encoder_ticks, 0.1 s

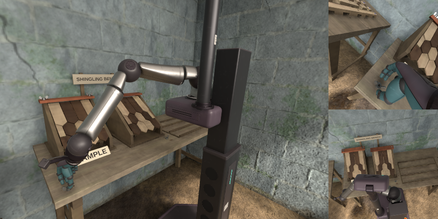R joints -63 86 30 61 -93 56 124, 283 582 794, 0 0 -100, 99 15 0, 34, tips 15 22 124, 24 71 125, 6 72 125, -10 40 66, -22 39 59. Torso joints 816. Base. Camera -386 706 1264, 68 -69 -25, -71 -71 4
1336,3029,2390,2738,995,2690,3458,34,15,22,124,24,71,125,6,72,125,-10,40,66,-22,39,59,816,0,0,2048

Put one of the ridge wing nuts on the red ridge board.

1333,3052,2389,2720,985,2685,3464,34,15,22,124,24,72,125,6,71,125,-10,40,66,-21,39,59,817,0,0,2048
